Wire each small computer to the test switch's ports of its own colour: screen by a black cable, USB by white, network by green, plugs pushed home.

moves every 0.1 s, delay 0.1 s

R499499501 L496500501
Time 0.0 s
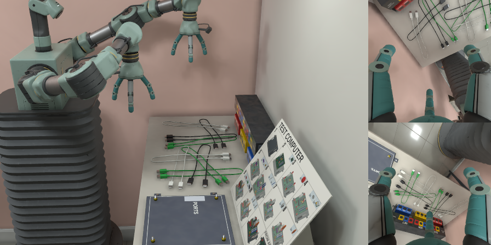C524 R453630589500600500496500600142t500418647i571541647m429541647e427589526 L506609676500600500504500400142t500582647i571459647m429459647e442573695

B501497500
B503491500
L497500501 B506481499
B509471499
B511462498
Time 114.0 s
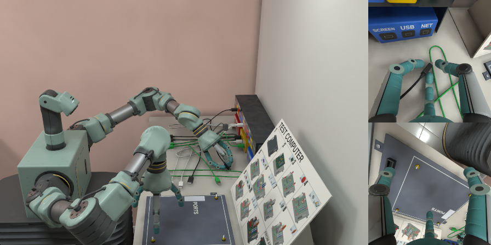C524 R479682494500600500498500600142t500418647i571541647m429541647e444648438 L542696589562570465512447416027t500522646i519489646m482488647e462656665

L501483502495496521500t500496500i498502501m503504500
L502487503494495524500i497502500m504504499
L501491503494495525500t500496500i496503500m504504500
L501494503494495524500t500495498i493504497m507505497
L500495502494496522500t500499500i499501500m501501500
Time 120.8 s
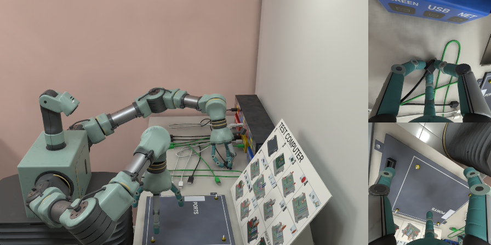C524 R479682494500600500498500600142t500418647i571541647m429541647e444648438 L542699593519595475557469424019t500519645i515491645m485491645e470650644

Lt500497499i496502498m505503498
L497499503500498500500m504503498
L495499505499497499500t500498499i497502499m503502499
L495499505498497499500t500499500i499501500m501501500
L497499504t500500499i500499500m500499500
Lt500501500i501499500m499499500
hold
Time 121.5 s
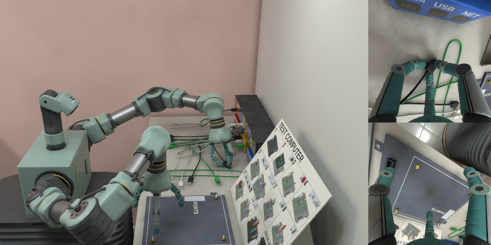C524 R479682494500600500498500600142t500418647i571541647m429541647e444648438 L541699594520594474559467426021t500520646i516491646m484491646e469650647

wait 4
L499500501m500499500
hold
hold
L498500500501498500500t500501500i502498500m498498500
L498499500502496501500m498497500
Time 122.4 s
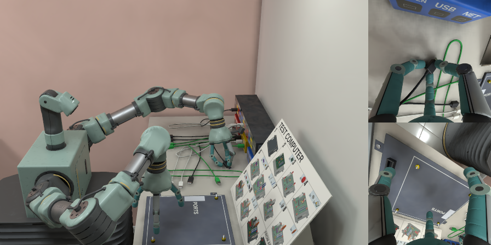C524 R479682494500600500498500600142t500418647i571541647m429541647e444648438 L541699594520594474559467426023t500521646i517491645m484491645e469650647

Lt500502499
L499499500502498501500i502498500m498497500
hold
Lm498498501
Lt500502501i501499501m498500501
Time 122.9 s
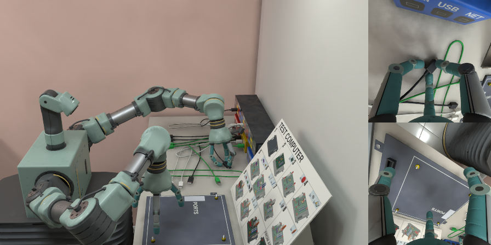C524 R479682494500600500498500600142t500418647i571541647m429541647e444648438 L541699594520595477562470428027t500522645i518489645m482489645e470649646

L499499500499500499500t500497500i495503499m504504499
L498496501497499497500t500492497i489507495m511507495
L499494502494499493500t500487494i483510491m517510491
L500494501490498488500t500489495
L501496498488497485500t500494498i487505494m512505495
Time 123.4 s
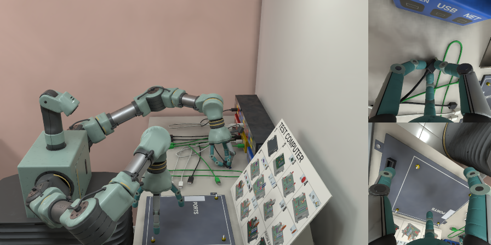C524 R479682494500600500498500600142t500418647i571541647m429541647e444648438 L541698594522595476562468429019t500519644i515492644m485492644e469649648

L500498497490498488500t500495499i488503495m511503496
Lt500496499i489503496m510503496
Lt500497499i491502496m509502496
Lt500496498i489503495m511503495
L499499500t500492496i484506491m516505492
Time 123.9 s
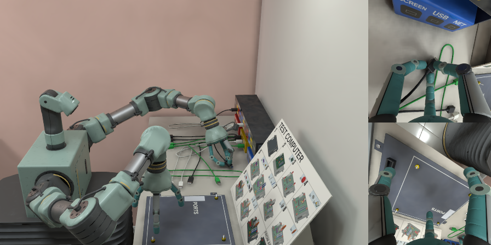C524 R479682494500600500498500600142t500418647i571541647m429541647e444648438 L542697593537586465557450435017t500517644i515493644m485493644e465654658

Li483506490m516506491
Lt500492496m516506491
Lm516505491
Li484506491m516505492
hold
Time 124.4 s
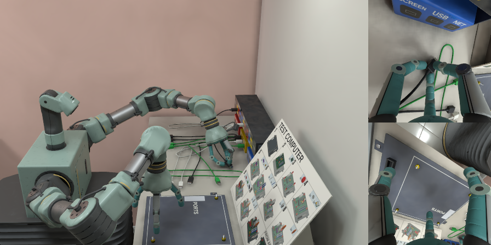C524 R479682494500600500498500600142t500418647i571541647m429541647e444648438 L542697593536586465557450435016t500517644i514493644m486493643e465654658

L499497500i484505491m516504492
L499494500
L499489500i483505491
L499486500
L499488501
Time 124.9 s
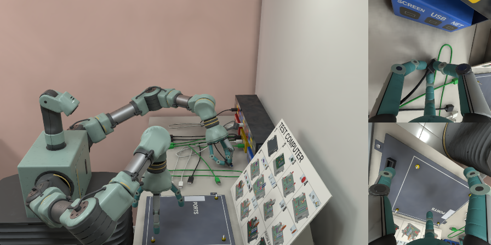C524 R479682494500600500498500600142t500418647i571541647m429541647e444648438 L542695593536586465557450435016t500516643i514493644m486493643e465653657

Lm516504492
hold
hold
L499497502499494497500
L500494505498488494500m517503492
L502491509497479490500t500493497
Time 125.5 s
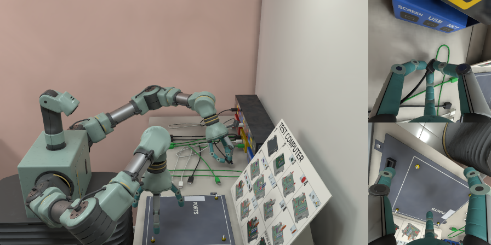C524 R479682494500600500498500600142t500418647i571541647m429541647e444648438 L542693593537586465558449436016t500516643i514492644m486493643e465652657

L504490512496473487500
L505492514495468484500i482505491
L506495515494466483500t500493496i481506489m518505491
L507499515494466482500t500490495i478508487m520506489
L507503514494468483500t500488493i476509484m523508486
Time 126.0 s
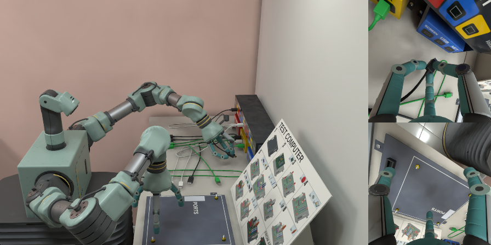C524 R479682494500600500498500600142t500418647i571541647m429541647e444648438 L544691598561576479566436460016t500516643i514492644m487492643e460649663

L507506511495472485500t500488493i475510483m524509485
L508508509496477488500t500484492i483513487m518513487
L513510507497485492500t500490496i492507495m509511494
L516512504t500492497i493506497m507510496
L516511503t500490496i492506496m508510494
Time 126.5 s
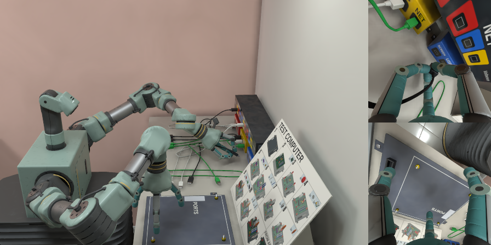C524 R479682494500600500498500600142t500418647i571541647m429541647e444648438 L549693604581559505559420495004t500514643i505496639m495492641e463650660

L512509502t500489495i491506495m510510493
L507504501
hold
Lt500487494i490506494
hold
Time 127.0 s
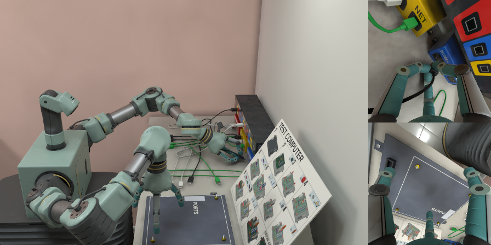C524 R479682494500600500498500600142t500418647i571541647m429541647e444648438 L555697605581558507559419496004t500515644i505497641m495493642e465654658

hold
L496498499501504500500m511511492
L493497497501509500500
L490496495501514500500
L489496495502516499500t500487494i489507493m512511492
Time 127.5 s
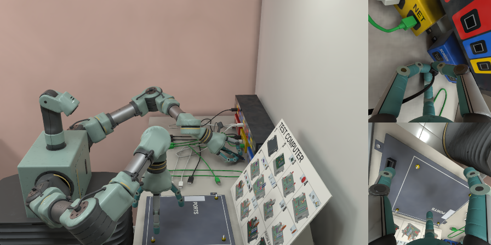C524 R479682494500600500498500600142t500418647i571541647m429541647e444648438 L554697604581558504558419493004t500515644i505496641m494493642e465654659

L489497495502517499500
L490498495502517499500
L491498494502516500500t500485493m512511491
L492499495501514500500
L492500495501512500500
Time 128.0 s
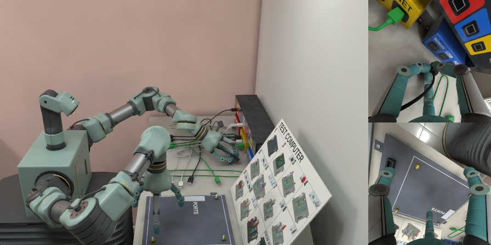C524 R479682494500600500498500600142t500418647i571541647m429541647e444648438 L550696601580558486554419477003t500515645i505497642m495493643e461657667

L492501497501511499500i488507492m513511490
L493501496501511499500
L493501497501511500500
L494502496501511500500
L493502496501511500500
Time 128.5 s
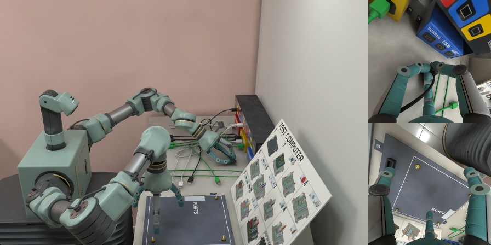C524 R479682494500600500498500600142t500418647i571541647m429541647e444648438 L547697599577558473549419467003t500514645i505497642m495493643e458659671

L493502496501511499500
L493502497501511499500
L494501497501510500500
L496501498501507500500m513511491
L497499499501504500500t500491495i494504496m506507495
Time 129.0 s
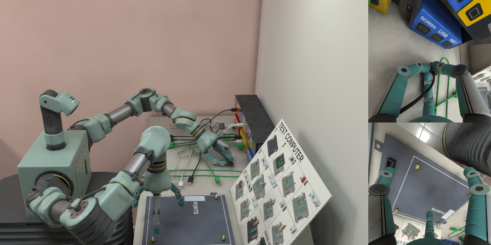C524 R479682494500600500498500600142t500418647i571541647m429541647e444648438 L544698597572558462542420458003t500514645i505497642m495493643e456661673

L498498499t500501499i506497502m494500501
L498497500t500509501i514492504m486495503
L499496500t500509501i516491504m484495503
Lt500508501i511494503m485495503
Lt500503500m489495502
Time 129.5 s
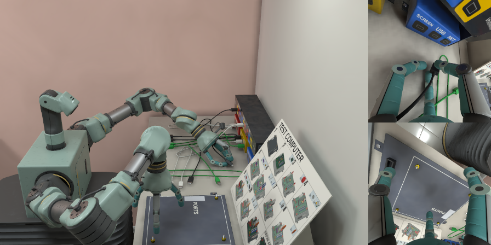C524 R479682494500600500498500600142t500418647i571541647m429541647e444648438 L544697597570558460541420455022t500522646i516490645m485491645e456660674

Lm492496502
Lt500499500m494496502
Lm495495502
hold
Lm496495502
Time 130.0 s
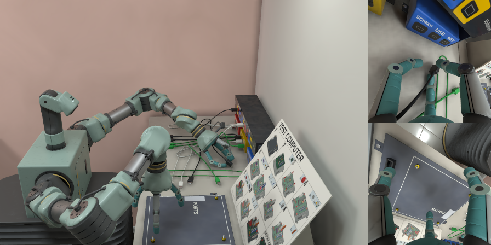C524 R479682494500600500498500600142t500418647i571541647m429541647e444648438 L544697597570558459541420456032t500524646i521488647m478490646e456660674

hold
Lm497494502
hold
hold
Lm498494502
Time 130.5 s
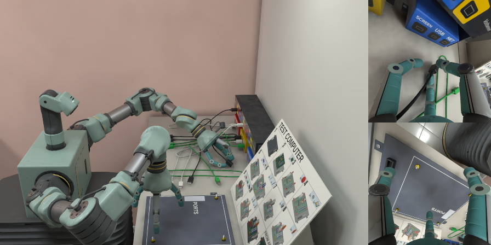C524 R479682494500600500498500600142t500418647i571541647m429541647e444648438 L544697597570558459541420456032t500524646i521488647m478489646e456660674

hold
hold
L499501499i499500500m499495501
L498500496499496500500t500498499i497502499m503500499
L497499491498493500500t500494498i492505497m509504497
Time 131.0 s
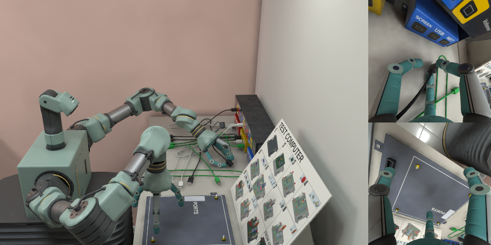C524 R479682494500600500498500600142t500418647i571541647m429541647e444648438 L544697596570558459540420456032t500524646i521488647m478489647e456660674

L498497489497490499500t500488495i484509492m516509492
L499496489496489499500t500482492i478513487m523513487
L499496493t500489496i489506494m513509493
Lt500497499i498501500m504503498
Lt500499500i500500501m502502499
